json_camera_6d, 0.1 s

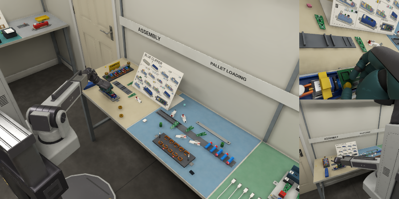R -339 -68 1948, 1 66 75, 100 3 -3, 4, tips 18 31 104, 18 64 105, 6 36 86, -9 32 78, -18 32 70. Base. Camera 2065, -1 -76 -65
{"arm": {"position": [-0.339, -0.068, 1.948], "rotation": [0.041, -0.749, 0.662, 0.999, 0.027, -0.031], "gripper": 0.004, "thumb": [0.018, 0.031, 0.104], "index": [0.018, 0.064, 0.105], "middle": [0.006, 0.036, 0.086], "ring": [-0.009, 0.032, 0.078], "little": [-0.018, 0.032, 0.070]}, "base": [0.000, 0.000, 0.000]}

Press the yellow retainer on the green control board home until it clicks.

{"arm": {"position": [-0.339, -0.068, 1.946], "rotation": [0.041, -0.688, 0.725, 0.999, 0.022, -0.036], "gripper": 0.003, "thumb": [0.018, 0.031, 0.104], "index": [0.018, 0.064, 0.104], "middle": [0.006, 0.036, 0.087], "ring": [-0.009, 0.032, 0.078], "little": [-0.018, 0.033, 0.071]}, "base": [0.000, 0.000, 0.000]}
